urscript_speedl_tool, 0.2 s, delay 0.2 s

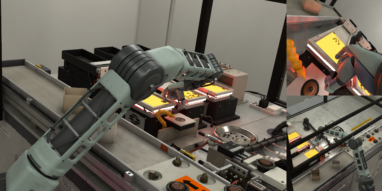R 165 510 1338, -6 100 6, -73 -9 68, 37, tips 13 5 95, 13 73 96, 5 37 62, -8 34 55, -18 32 50. Camera 644, 4 34 94, 99 -11 0

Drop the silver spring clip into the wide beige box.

speedl(in_tool([-0.001, 0.029, 0.003, 0.00, 0.00, 0.00]), a=5)
rq_move(135)
set_thumb([0.000, 0.000, 0.000])
set_index([0.000, 0.000, 0.000])
set_middle([0.000, 0.000, 0.000])
set_ring([0.000, 0.000, 0.000])
set_little([0.000, 0.000, 0.000])
